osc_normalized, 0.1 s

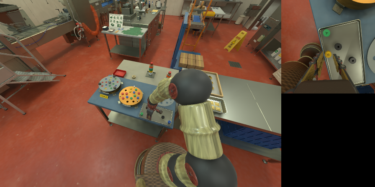R 433 88 918, 1 0 -100, 87 -50 1, 36. Camera 51 191 1761, 62 -2 -79, -2 -100 0

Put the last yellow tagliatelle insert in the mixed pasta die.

[-0.002, 0.001, -0.034, 0.000, 0.000, 0.000, 0.45]
